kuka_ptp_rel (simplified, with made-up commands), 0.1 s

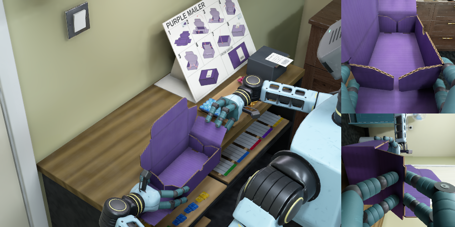R joints 28 38 -34 85 131 -73 -87, 467 -75 906, -9 99 -7, -1 7 100, 2, tips 19 -7 125, 19 11 129, -19 11 129, -19 -6 125. L joints 5 35 -8 94 107 -77 8, 445 151 830, 10 -95 -29, -99 -10 0, 112, tips 18 61 131, 19 -68 130, -19 -66 131, -19 61 133. Torso joints 632. Base. Camera -275 907 1879, 54 -58 -61, -73 -69 1

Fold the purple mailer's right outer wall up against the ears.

R: PTP_REL {A1 0.12, A2 -0.19, A3 -0.46, A4 -0.54, A5 -0.82, A6 0.05, A7 -0.03}
R: GRIP(3.8)
R: SET_thumb({thumb_x 0.0, thumb_y -1.9, thumb_z 0.2})
R: SET_index({index_x 0.0, index_y 2.6, index_z 0.2})
R: SET_middle({middle_x 0.0, middle_y 2.7, middle_z 0.1})
R: SET_ring({ring_x 0.0, ring_y -1.9, ring_z 0.2})
L: PTP_REL {A1 -0.01, A2 0.00, A3 -0.02, A4 0.09, A5 -0.04, A6 0.05, A7 0.07}
L: GRIP(97.3)
